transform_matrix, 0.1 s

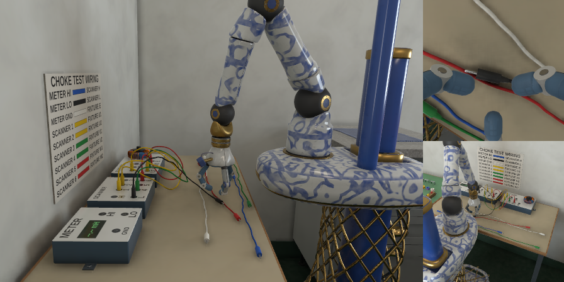R 352 46 838, 2 0 -100, 32 -95 1, 38, tips 0 -27 133, 23 13 133, -24 14 132. Base. Camera 413 1010 1210, -3 -98 -21, -100 3 3
matrix: 0.948 0.318 0.018 0.352 0.318 -0.948 -0.003 0.046 0.016 0.009 -1.000 0.838; gripper: 0.038; thumb: 0.000 -0.027 0.133; index: 0.023 0.013 0.133; middle: -0.024 0.014 0.132
base: 0.000 0.000 0.000

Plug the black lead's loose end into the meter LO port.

matrix: 0.914 0.404 0.037 0.350 0.403 -0.915 0.027 0.053 0.045 -0.009 -0.999 0.831; middle: -0.024 0.014 0.133
